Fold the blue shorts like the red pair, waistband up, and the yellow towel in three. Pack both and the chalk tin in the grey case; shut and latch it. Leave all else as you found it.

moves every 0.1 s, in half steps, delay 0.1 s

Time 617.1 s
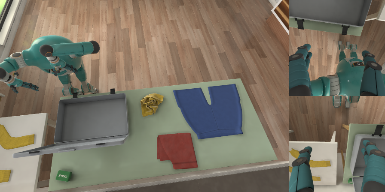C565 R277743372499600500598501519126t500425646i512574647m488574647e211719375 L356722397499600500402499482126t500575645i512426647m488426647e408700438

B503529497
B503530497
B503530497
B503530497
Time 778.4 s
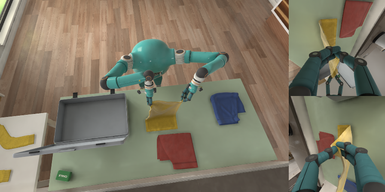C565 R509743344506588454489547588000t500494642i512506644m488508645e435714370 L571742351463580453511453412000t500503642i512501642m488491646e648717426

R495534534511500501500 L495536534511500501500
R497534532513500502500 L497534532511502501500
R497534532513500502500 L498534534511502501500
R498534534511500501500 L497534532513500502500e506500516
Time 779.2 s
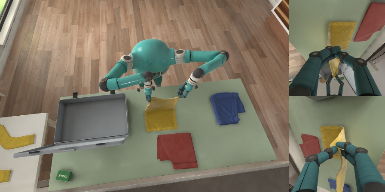C565 R507758359504595469488531594000t500494642i512506644m488508645e433719369 L569758366461586467512469406000t500503642i512501642m488491646e651719431

R495534531511500503500 L495536531510500502500
R495536531511500501500 L495536531510500502500
R497536532511500501500 L495534531511500501500
R497536532511500501500e499508499 L495536531511500501500
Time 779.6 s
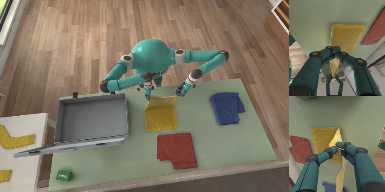C565 R506766366503597477488523597000t500494642i512506644m488508645e432722368 L569766374460588473512476404000t500503642i512501642m488491646e652721433

R498536531511500501500 L497538532511500501500
R497536530511500501500 L498536531511500501500
R495538531511500501500 L497536530513500502500
R495538531510500502500 L495536531510500502500
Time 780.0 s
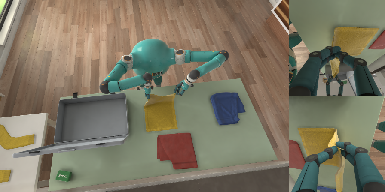C565 R506774373502599485488515598000t500494642i512506644m488508645e432725367 L568774381460590481512485402000t500503642i512501642m488491646e653723435

R497536530510500502500 L497536530510500502500
R497526521508500500500 L497526521508502500500
R498516513506500500500 L498516513
R500512508504500502500 L498512510503500500500
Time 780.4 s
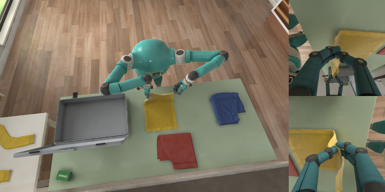C565 R505781379501600492488508599000t500494642i512506644m488508645e432728366 L567781387459590488512492401000t500503642i512501642m488491646e653724435

R500512508504500502500 L500512508503500500500e504520496
R500510508 L500512508504500502500e506534492
R498512510503500500500 L498514510506500500500e508542488
R499512511504500499500 L498512510e506548486
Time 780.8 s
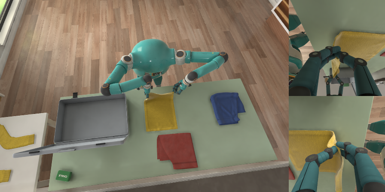C565 R505784381500600494488506599000t500494642i512506644m488508645e433730365 L567784389459590490512495401000t500503642i512501642m488491646e654728435

R500510508 L500510508503500500500e509548492
R498506504503500500500 L501506504e504530496
Le503508500
hold
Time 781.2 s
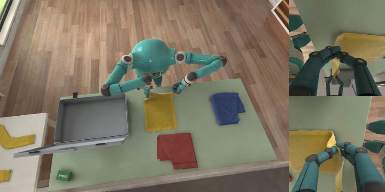C565 R504786383501600497488503599000t500494642i512506644m488508645e432731365 L567786391458591492512497401000t500503642i512501642m488491646e656737433

hold
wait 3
R499500493 L499500493500498500500
R498498486500498500500 L499500484
R497498476 L500500476503498500500
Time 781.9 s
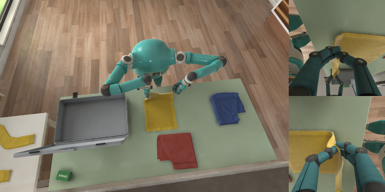C565 R504786383500600497488503599000t500494642i512506644m488508645e432731365 L567786390458591492512497401000t500503642i512501642m488491646e656737432

R496498471501498501500 L497500470
R496500469503498500500 L498500464503498500500
R496500466503496500500 L501500462506496500500
R496500463503496500500 L501500459506496500500
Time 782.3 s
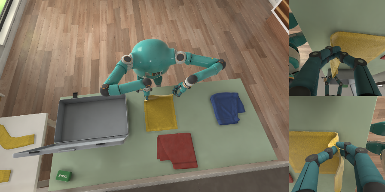C565 R504786377500600498486502599000t500494642i512506644m488508645e430732366 L566786384458591493514499401000t500503642i512501642m488491646e654741427

R498500462503498500500 L501500459504498502500
R498504462506500500500e499502501 L502504460505498503500
R498508462507500502500 L502510463507498505500
R499512460507500502500 L501514462508500503500
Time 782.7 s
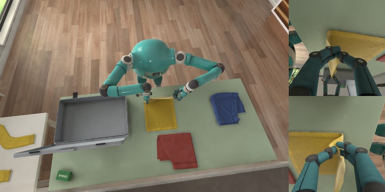C565 R503786369500600502484498599000t500494642i512506644m488508645e429734366 L567786375457590496516504401000t500503642i512501642m488491646e652745420

R502516463507500502500 L502516463507500502500
R501520465508500500500 L502518463505500503500
R500522467508500500500 L505522466507498505500
R500524467508500500500 L503526468510498505500
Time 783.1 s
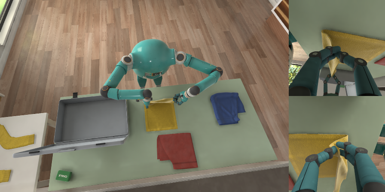C565 R503789360499600508484492598000t500494642i512506644m488508645e430737365 L567789367454589501516509402000t500503642i512501642m488491646e649750414

R500526467507500502500 L502526469508500503500
R500528470508500500500 L502528472508500503500
R500530476510500502500 L501530475510500502500
R500534479510500502500 L501534477508500500500
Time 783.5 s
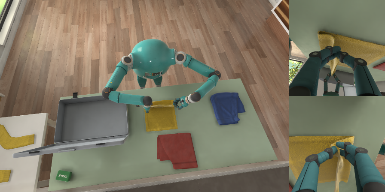C565 R503795354498599515484485598000t500494642i512506643m488508645e433741363 L567795360452587507516517403000t500503642i512501642m488491646e647755410

R501536480508500500500 L501534480508500500500
R501534483508500500500 L502534485508500500500
R501530486506500500500e510510496 L502530487508500500500
R499524490504500502500 L502524490
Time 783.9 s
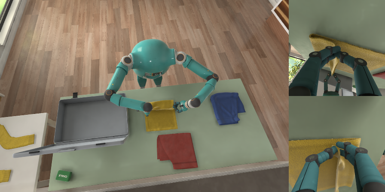C565 R504802349497597522484478596000t500494642i512505643m488508645e435746362 L568802356451586514515524404000t500503642i512501642m488491646e643759406

R499518493503500500500 L500518494503500500500
R500512497503500500500 L500512497
hold
hold
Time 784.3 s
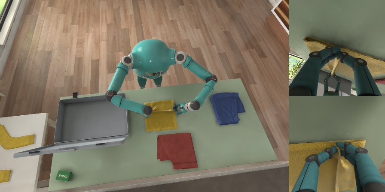C565 R504806348497597525484475595000t500495642i512505643m488508645e437748361 L568806354451585516515527405000t500503642i512501642m488491646e642761404

hold
R500498500t500516491i500488495m500485493 Lt500484490i500508495m500520491
R500498497497500500500t500514493i500490496m500486494 L500498497499500499500t500494497i500499500m500511496
R500498497496500498500t500510496i500493498m500490496 L499498496496500496500t500506502i500490503m500501499
R502498496494500500500t500498500i500502501m500499499 L499498496495500494500t500512504i500486505m500496501
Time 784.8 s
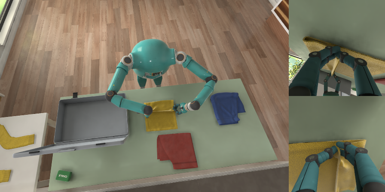C565 R504806348497597524484476596000t500494642i512506644m488508646e437748361 L568806354451586516515526405000t500503642i512500643m488491646e642761404

R502496496493500498500t500491503i500508503m500506501 L502496496495500494500t500515504i500486504m500493501
R502496496493500498500t500490503i500509502m500507501 L503496495493500495500t500513503i500491502
R499498496493500498500t500486503i500512502m500511501 L500496494493502495500t500508501i500492501m500493501
R500498494492500500500t500494501i500506500m500505500 L499496496495502494500t500503500i500496500m500497500
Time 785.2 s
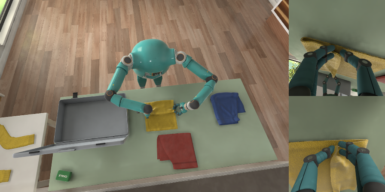C565 R504806347498598519484481597010t500486645i512513646m488513646e436747362 L568806353455588512516521403015t500518646i512486647m488485647e642760404

R500496494492500500500t500493500i500507500m500506500 L499498496493502493500t500504500i500493500m500495500
R500496494494500500500t500497500i500503500 L500498494492500494500t500502500i500496500
R500498494494500500500t500495500i500505500m500506500 L502496496493500495500t500505500i500494500m500494500
R502498496494500500500m500504500 L502496496496500496500t500503500i500497500m500497500
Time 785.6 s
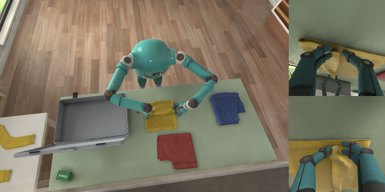C565 R504805345498599514484486598025t500478646i512520647m488520647e435746362 L568805351459591507516515402024t500522646i512480647m488480647e641759403

R500498497496500498500t500496500i500504500m500504500 L502498496496500496500t500504500i500496500m500496500
R500500497496500498500i500503500 Li500497500
hold
R500500500
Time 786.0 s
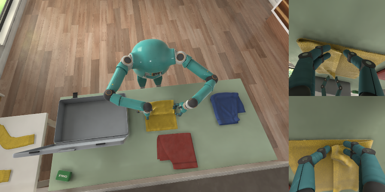C565 R504805345499599510484490598033t500474646i512524647m488524647e434746362 L568805351461592505516512402033t500526646i512476647m488476647e641758403

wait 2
R500490500 L500490497499502496500
R500478497497502500500 L499478496498502494500
R500466492 L498466491495502491500
R502462487494500500500 L499462487495502488500
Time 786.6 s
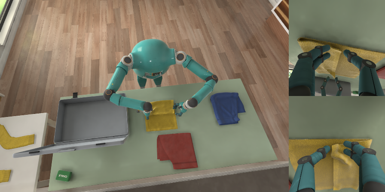C565 R504802344499600509485491598034t500474646i512525647m488525647e434745362 L568802350464593505516511402034t500526646i512475647m488475647e641757402

R506470476493500498500 L497468476495502483500
R506480465494500500500 L492478461496500477500
R508490455494500500500 L487488453497500476500
R513498451494500500500e527492492 L485496450498500480500
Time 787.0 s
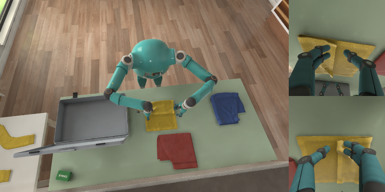C565 R505796339500600505485495599034t500474646i512525647m488525647e436742362 L568796345476597501516505401034t500526646i512475647m488475647e635752396

R516502451 L483502448498502483500
R517502450497500500500 L482502449498502483500
R514504450496500501500 L480502448498500486500
R513502451 L480502451498500489500
